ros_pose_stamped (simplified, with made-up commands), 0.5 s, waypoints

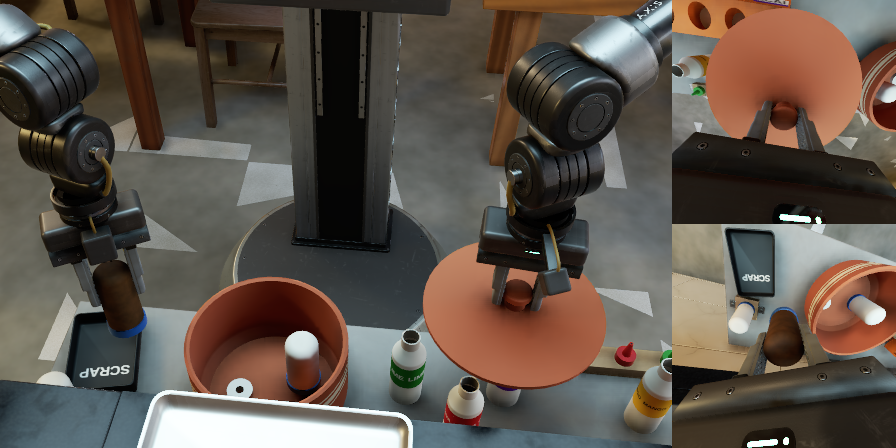R 570 -208 220, 14 8 -99, -46 89 1, 43. L 544 273 239, 0 0 -100, -11 -99 0, 33. Base. Camera 1115 124 963, -67 -8 -74, -11 99 0
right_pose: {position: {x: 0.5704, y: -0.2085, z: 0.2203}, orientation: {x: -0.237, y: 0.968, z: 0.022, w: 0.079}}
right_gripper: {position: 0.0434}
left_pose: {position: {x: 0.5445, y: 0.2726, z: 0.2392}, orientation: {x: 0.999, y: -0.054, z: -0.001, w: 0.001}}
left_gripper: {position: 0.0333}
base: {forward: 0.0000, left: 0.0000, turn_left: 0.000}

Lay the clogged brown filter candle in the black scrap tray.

right_pose: {position: {x: 0.5586, y: -0.2722, z: 0.1876}, orientation: {x: -0.105, y: 0.971, z: 0.028, w: 0.213}}
right_gripper: {position: 0.0335}
left_pose: {position: {x: 0.5439, y: 0.2721, z: 0.2429}, orientation: {x: 0.999, y: -0.054, z: 0.000, w: 0.001}}
left_gripper: {position: 0.0000}
